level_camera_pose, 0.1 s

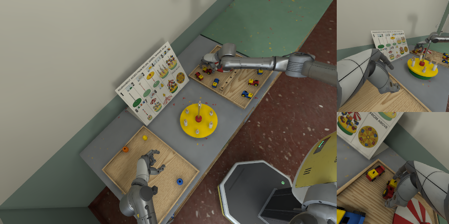R 134 984 799, -1 100 1, -81 -2 58, 47, tips 11 7 134, 16 94 136, 7 47 80, -11 44 71. L -144 840 181, 53 75 39, 40 18 -90, 31, tips 13 -18 134, 17 -84 135, 7 -47 80, -11 -44 71. Base. Camera 1013, -11 89 45, 99 13 0
R534746450499600501419498558047t500500500i500500500m500500500r500500500 L464710295553575539540518410031t500500500i500500500m500500500r500500500 B500500500

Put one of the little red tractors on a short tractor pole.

R534747449498600501418498557044t500502500i500498500 L464710295553575539540518410032i500500501
